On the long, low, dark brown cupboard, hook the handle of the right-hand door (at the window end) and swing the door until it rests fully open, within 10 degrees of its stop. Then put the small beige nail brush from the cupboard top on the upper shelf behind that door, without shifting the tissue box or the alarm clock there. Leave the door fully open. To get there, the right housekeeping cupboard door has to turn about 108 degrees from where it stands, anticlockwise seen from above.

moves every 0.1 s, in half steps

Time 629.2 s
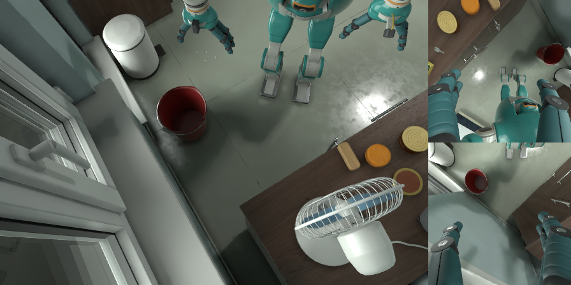C571 R474695393500600500597500474126t500425646i512574647m488574647e455663460 L588693386499600499403499526126t500575645i512426647m488426647e653663410

Rt500501500i500501499m500499500
Rt500497498i500514493m500497500
Rt500511504i500518491m500482505
Rt500524507i500517490m500481505
Ri500517489m500481504
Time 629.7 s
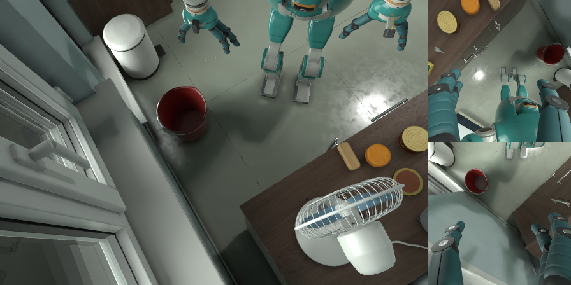C571 R474695393500600500597500474124t500434649i512589639m488561650e455663460 L588693386499600500403499526126t500575645i512426647m488426647e653663410

Rt500524505i500514489m500481502
Rt500525503m500481502
Rt500521501i500504496m500481500
Rt500515500i500505495m500481499
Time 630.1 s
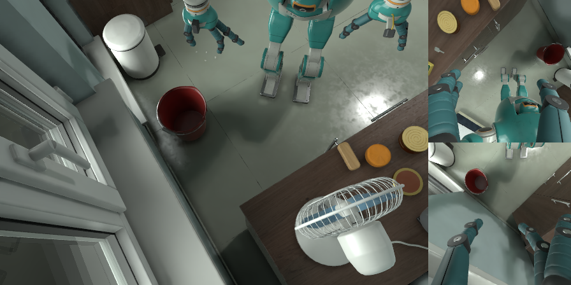C571 R474695393500600500597500474094t500460654i512600632m488542653e455663460 L588693386499600500403499526126t500575645i512426647m488426647e653663410

Rt500508499m500481498
Rt500507499m500481497
Rt500506498m500485496
Rt500506498m500490496
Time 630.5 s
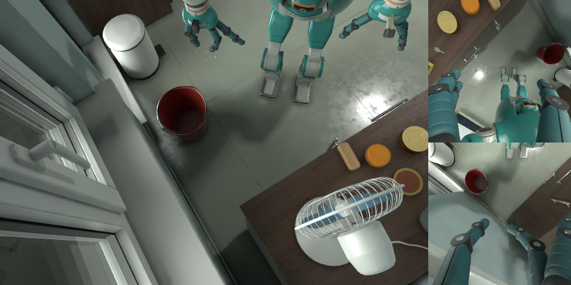C571 R474695393500600500597500474069t500474653i512602630m488517650e455663460 L588693386499600500403499526126t500575645i512426647m488426647e653663410

Rt500506497m500494497 Lt500499500i500501500m500501500
R502504499501502497500t500507496 Lt500491500i500509500m500509500
R504512500500504493500t500508496 Lt500488500i500512500m500512500
R512526500498506485500t500508496 Lt500489500i500511500m500511500
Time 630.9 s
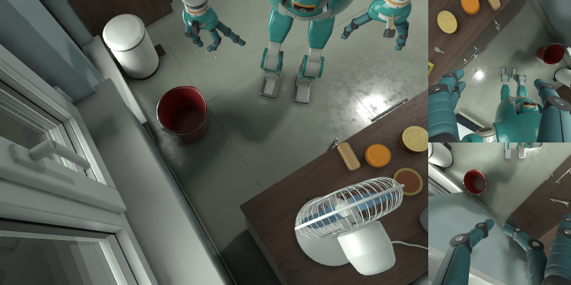C571 R475697393502600500596498472058t500482649i512602630m488512647e455664460 L588693386499600500403499526117t500568646i512434647m488434647e653663410

R518540498499510475500 Lt500492500i500511500m500511500
R521550499499514468500t500503498 Lt500493500i500511500m500511500
R525552499498516466500 Lt500494500i500511500m500511500
R527554498498516466500e461544517 Lt500494500i500511500m500511500
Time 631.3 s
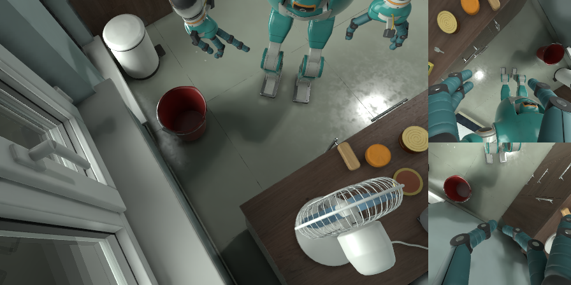C571 R480707392523597497590478464052t500487646i512602630m488512647e448670463 L588693386499600500403499526094t500558646i512447647m488447647e653663410

R528556497500516465500e463548516 Lt500494500i500511500m500511500
R527558495500516465500 L499500498t500493500i500511500m500511500
R530558491500516465500 L500500496497498499500t500492500i500511500m500511500
R531560490500516465500 L499500491496496500500t500491500i500505500m500505500e497506492
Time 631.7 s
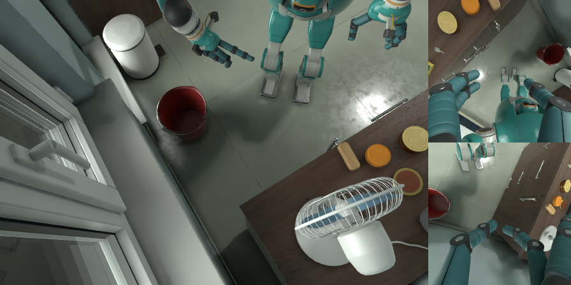C571 R487719391547588492577455454052t500488645i512602630m488512647e441680466 L588693386499600499403500525074t500550646i512459647m488459647e653663410

R535562488498516466500 L498502485493496500500t500491500i500505500m500505500e497510488
R539562483498516466500 L496502479492492498500t500491500e495506491
R541560482500518465500 L496502474490490499500t500501500i500501500m500501500
R547560480500520465500 L494502468486490500500t500495499i500507499m500507499
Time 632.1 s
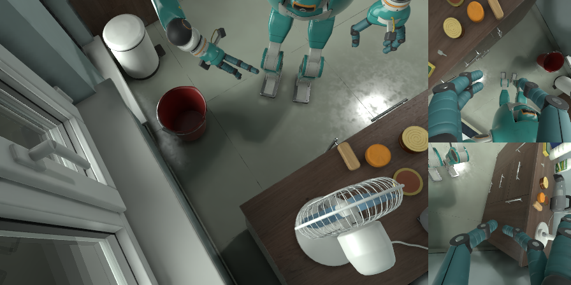C571 R495731388564575485559439447052t500488645i512602630m488512647e437687468 L587694382500600494402501521061t500541646i512463647m488463647e652664408

R552558477499520468500 L493502466486488500500i500501500m500501500
R561560474500522469500 L493504466485488498500t500492499i500505499m500505499
R566560471502524473500 L492504465483488499500t500498500i500497500m500497500
R575560473505526474500 L492502465483488499500
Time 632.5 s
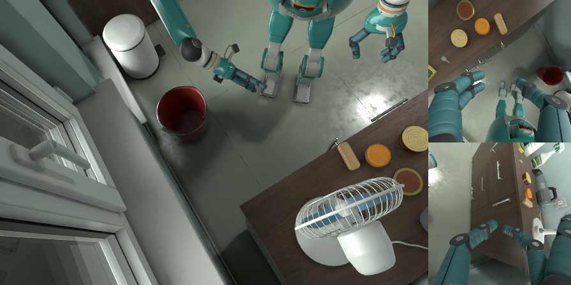C571 R508744382577559474534428439052t500488645i512602630m488512647e436695464 L586694375502598483401504512053t500537645i512467646m488467646e650664407

R583558474506530475500e512526459 L495502465486488500500
R588556476506532480500 L495504465486488500500
R592554478507532484500 L494504464483488499500
R594550481509534488500 L492504465483486499500
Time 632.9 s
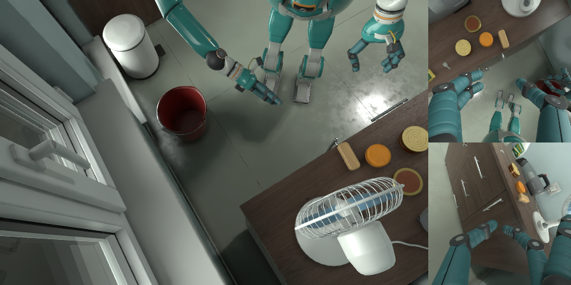C571 R528757376578546457504428431052t500488645i512602630m488512647e440701454 L584695366505595470400505501056t500537645i512464646m488464646e648664407

R597544482508534490500 L492502465486486500500
R597536482509536492500 L495502465486488500500
R595530483511536495500 L495504465483488499500e488494500
R593522487514534500500 L492504465483488499500
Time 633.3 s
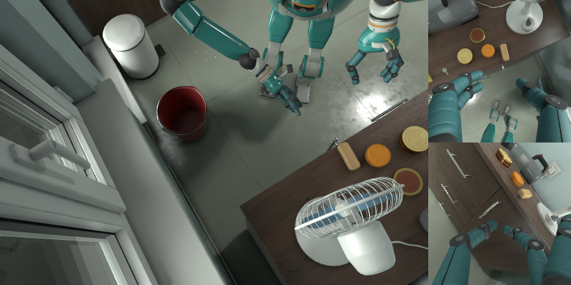C571 R547765372569545443484433427052t500488645i512602629m488512647e453702437 L583695359508592462401505491056t500537645i512464646m488464646e645663406

R591514488517534504500 L492502465485488498500
R585506492519534507500 L493504466485488498500
R581500497519532512500e616460452 L495504465484488501500
R579496505520530513500e616466463 L494504464484488501500
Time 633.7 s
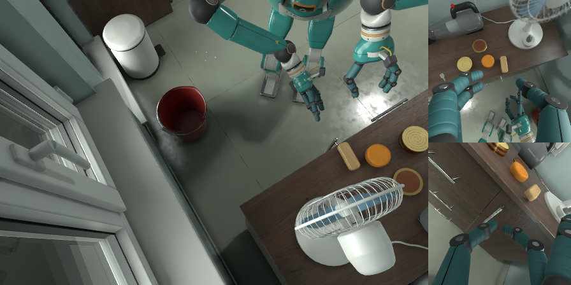C571 R568767369549556434466443426052t500488645i512602629m488512647e478694422 L581696350514586451402504480056t500537645i512464646m488464646e641663404

R576492512522530512500e620456477 L492504465485488498500
R576486512521530511500e625454489 L492502468485488498500
R575486515518530510500e624462499 L494504468486488500500
R575486515520532509500 L495502470486490500500
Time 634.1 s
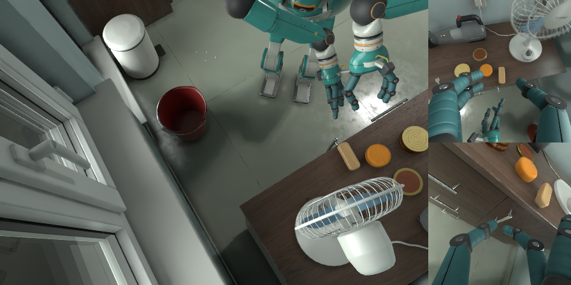C571 R584765371529570434453450427052t500488645i512602629m488512647e504685419 L580696342520580443404502470056t500537645i512464646m488464646e636663403

R576488512520532509500 L494502475487492498500
R568490512519528507500 L495500480490494499500
R560492513519524505500e581504513 L497502483493494500500
R544496510515518502500e556508510 L497502488496496500500
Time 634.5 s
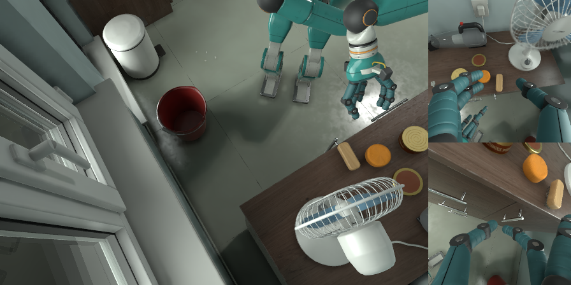C571 R598763374511580441440458432052t500488645i512602629m488512647e526685421 L579697337523575439406501465056t500537645i512464646m488464646e633664402

R529498508510512501500e535508507 L497502492497498499500
R513502506i500503497 L500502496
R504500502502502499500
R500500500
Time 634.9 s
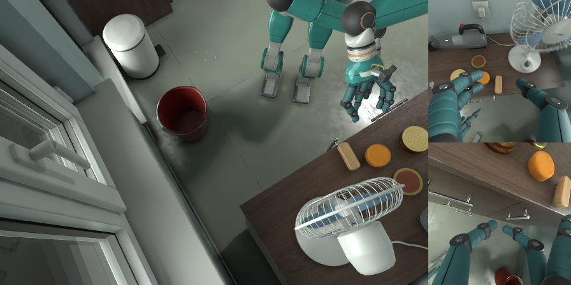C571 R602763375508583444437461433052t500488645i512602629m488512647e531686422 L579697336524575438407500464056t500537645i512464646m488464646e632664402

hold
hold
hold
R500502500
R500508500e492524491 L500508500e502510496
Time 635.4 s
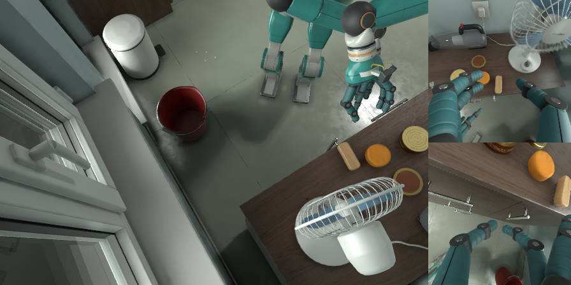C571 R602763375508583444436461433052t500488645i512603629m488512647e531686422 L579697336524575438407500464056t500537645i512464646m488464646e632664402

R500518500e483554480 L499520498e503528489
R500528500e481572477 L501530497e503546482
R500536500501498502500e484578477 L501538497e503554482
R500546500e485586479 L500546500e503560482
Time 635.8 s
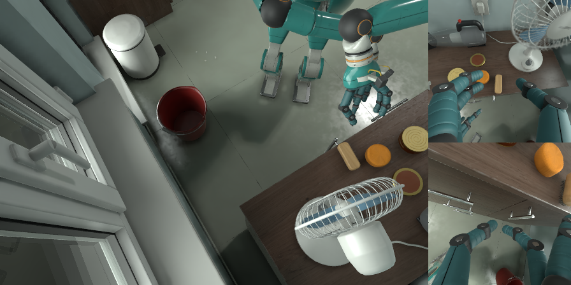C571 R602769375508583445437461433052t500488645i512603629m488512647e527700417 L579703335524575438407500464056t500537645i512464646m488464646e633673398

R499554498500500500500e487594480 L498552501e503564479
R499546498i500502498e491580485 L499546498e503556482
R500540500e495566489 L499542498e502548487
R501538502e495564489 L500538500e502548487
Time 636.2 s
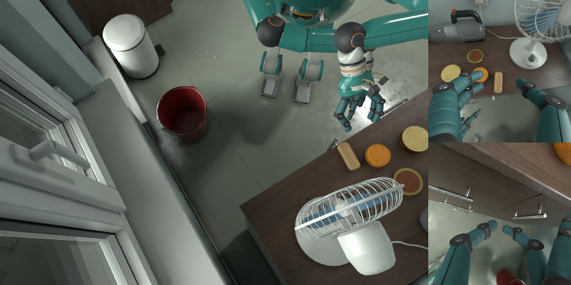C571 R602780375508583445437461433052t500488645i512603629m488512647e525718414 L579714335524575438407501464056t500537645i512464646m488464646e634685395

R501538502e496564490 L500536500e502548487
R501538497e496560490 L500536500e500546488
R501538497e496564490 L500540500e500548488
R500542500e496570490 L500542500e500552486
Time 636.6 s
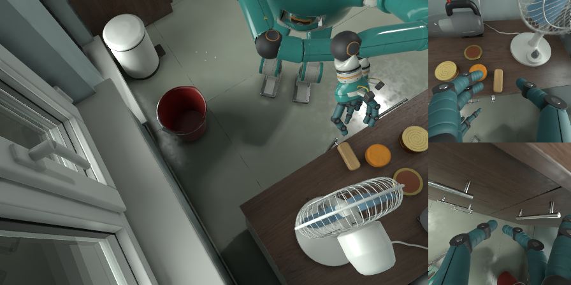C571 R602789375508583445437461433052t500488645i512603629m488512647e524733412 L579723335524575438407500464056t500537645i512464646m488464646e634696392

R500540500e496566490 L500540500e500550486
R500540500e496566490 L500542500e500550486
R500540500e499566491 L500538500e499550487
R500542500e499570491 L499542498e500552486
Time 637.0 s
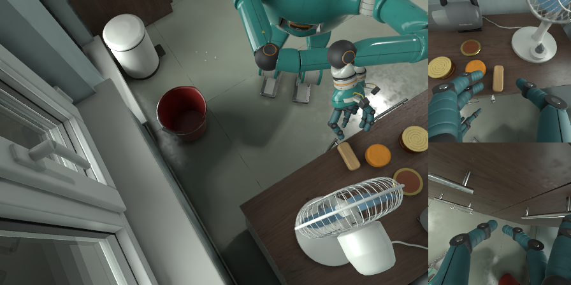C571 R602798375508583445437461433052t500488645i512603629m488512647e524747410 L579732335524575438407501464056t500537645i512464646m488464646e634707389

R500540500e499568491 L500540500e499550487
R499540498e499570491 L502540499e499552484
R500540500e500572493 L500538500e499554484
R500538500e503572493 L500538500e498552485
